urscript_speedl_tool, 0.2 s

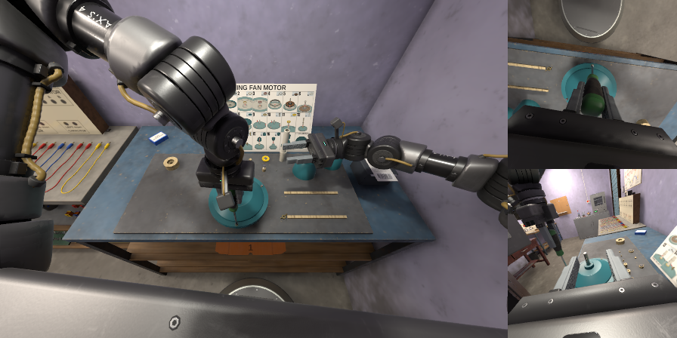R 107 369 374, -99 6 -9, -9 0 100, 50. L -56 373 219, 0 100 0, -99 0 10, 29. Base. Head 6 50. Camera 586, 0 77 64, 100 0 0

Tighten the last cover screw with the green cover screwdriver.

speedl(in_tool([0.000, 0.000, 0.000, 0.00, 0.00, 0.00]), a=5) # right
rq_move(138) # right
speedl(in_tool([0.001, 0.000, -0.010, 0.00, 0.00, -0.03]), a=5) # left
rq_move(255) # left
set_base([0.000, 0.000, 0.00])
set_head([0.00, 0.00])
